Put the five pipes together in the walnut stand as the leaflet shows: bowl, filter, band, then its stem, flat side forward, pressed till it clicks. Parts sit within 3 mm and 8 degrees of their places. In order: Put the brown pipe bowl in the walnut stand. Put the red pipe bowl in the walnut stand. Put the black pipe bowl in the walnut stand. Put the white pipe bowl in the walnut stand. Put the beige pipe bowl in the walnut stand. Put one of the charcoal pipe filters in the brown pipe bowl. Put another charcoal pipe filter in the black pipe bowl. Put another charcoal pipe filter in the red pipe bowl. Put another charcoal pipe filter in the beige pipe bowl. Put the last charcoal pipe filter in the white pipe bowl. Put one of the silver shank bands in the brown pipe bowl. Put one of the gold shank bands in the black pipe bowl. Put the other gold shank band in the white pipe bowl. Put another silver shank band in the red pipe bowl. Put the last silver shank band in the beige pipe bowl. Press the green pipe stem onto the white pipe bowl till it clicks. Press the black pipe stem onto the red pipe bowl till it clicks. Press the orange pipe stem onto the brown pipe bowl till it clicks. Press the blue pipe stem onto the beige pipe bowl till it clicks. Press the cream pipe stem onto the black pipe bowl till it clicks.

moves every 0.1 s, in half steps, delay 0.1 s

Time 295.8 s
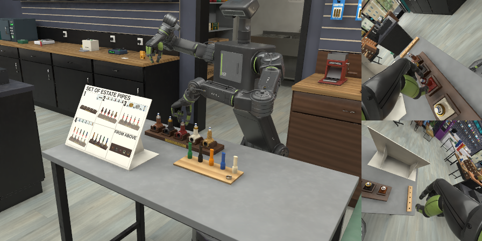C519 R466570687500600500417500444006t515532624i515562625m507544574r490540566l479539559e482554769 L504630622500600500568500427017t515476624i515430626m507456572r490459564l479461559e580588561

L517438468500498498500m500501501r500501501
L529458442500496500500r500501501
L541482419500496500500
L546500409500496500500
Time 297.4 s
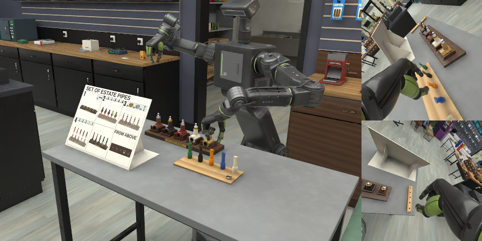C519 R467570686500600500417500444006t515532624i515562625m507544574r490540566l479539559e482554769 L536627555500600501577500437018t515477624i515430626m507457574r490460566l479461559e624578555

L543524415498494500500e504498500
L539534423e498502500
L533542433498496498500e490510500
L523554454e484518500
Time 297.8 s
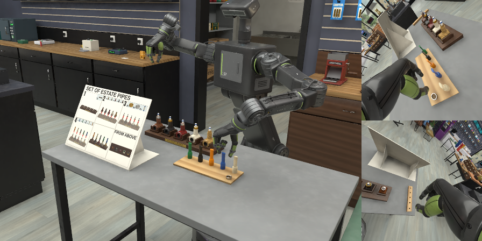C519 R467570686500600500417500444006t515532624i515562625m507544574r490540566l479539559e482554769 L545633536500600501580501440018t515477624i515430626m507457574r490460566l479461559e626578556

L512560476500498500500e486522502
L506550492e490516502
L504530498
L500512502
